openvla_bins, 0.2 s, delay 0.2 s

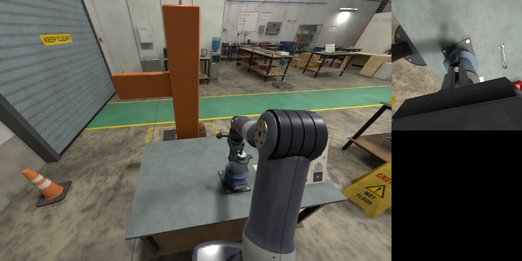R 200 146 728, 0 79 62, -6 -61 79, 12. Base. Camera 1580, 0 -79 -61

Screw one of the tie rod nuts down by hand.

128 128 128 128 198 183 0 128 128 128
